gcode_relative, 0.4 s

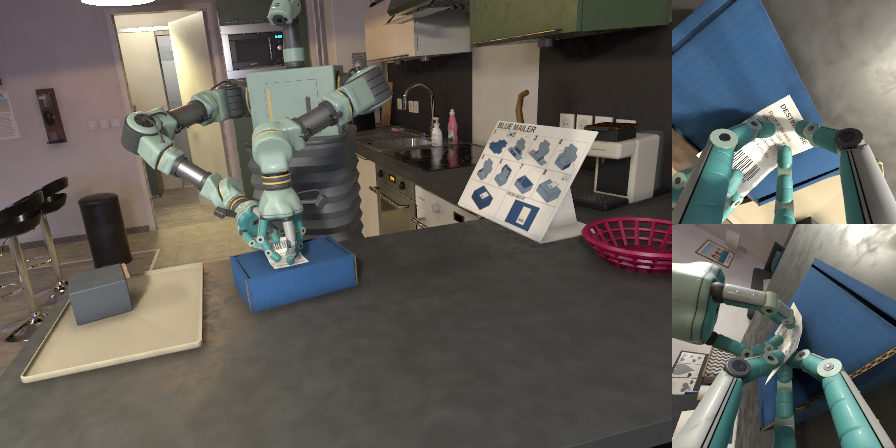R 553 53 100, 63 71 -33, -29 -19 -94, 0, tips 0 -8 147, 6 5 146, -6 5 146. L 612 97 90, 3 2 -100, 84 55 4, 27, tips 0 23 147, 18 -10 146, -19 -10 146. Base. Camera 1525 411 451, -93 -20 -30, -19 98 -9

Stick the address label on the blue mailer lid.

T1 G91 G1 X0.4 Y0.0 Z0.3 A0.0 B0.0 C0.0 S7.5
T1 M100 (thumb) 0.0 -10.5 2.6
T1 M100 (index) 8.9 6.0 2.9
T1 M100 (middle) -9.9 6.4 3.1
T2 G91 G1 X0.0 Y0.0 Z0.0 A0.0 B0.0 C0.0 S34.2
T2 M100 (index) 2.0 -1.6 1.1
T2 M100 (middle) -1.8 -1.5 1.4
